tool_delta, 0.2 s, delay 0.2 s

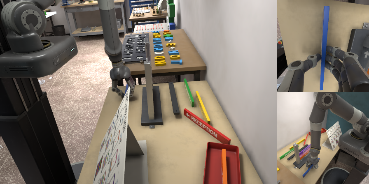R -129 593 1069, 11 99 0, 99 -11 -4, 12, tips 0 -18 176, 30 16 178, 0 17 178, -30 16 178. Base. Camera 623, -5 48 88, 100 9 0

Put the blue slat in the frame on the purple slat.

R500500498500500500488t500528486i500485494m500484494r500485494 B500500500
